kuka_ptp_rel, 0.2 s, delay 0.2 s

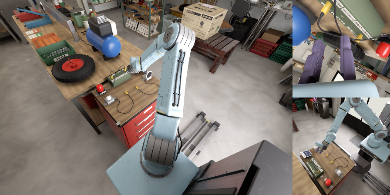R joints 59 51 37 107 -5 -9 -91, 614 -278 890, 71 0 -70, -59 53 -61, 27. Torso joints 514. Camera -6 133 1494, 45 -42 -79, -68 -73 0

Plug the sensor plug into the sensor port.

PTP_REL {A1 -1.28, A2 -1.35, A3 -2.20, A4 2.54, A5 -4.10, A6 -3.01, A7 -8.91}
